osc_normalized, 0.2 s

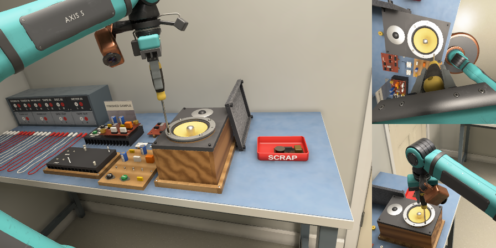R 347 -106 310, 0 0 -100, -91 -40 -1, 33. Camera -232 -413 476, 84 36 -42, 33 -93 -15

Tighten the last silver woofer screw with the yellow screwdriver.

[0.000, 0.000, 0.000, 0.000, 0.000, 0.000, 0.59]
